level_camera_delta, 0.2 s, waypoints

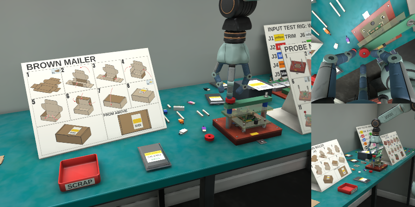R 218 269 701, -1 100 0, 67 1 -74, 42, tips 0 -29 147, 25 14 146, -25 14 147. Base. Camera 424, -2 39 92, 100 5 0

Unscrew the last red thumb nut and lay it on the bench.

R504518502500500499501i501500500m500500500
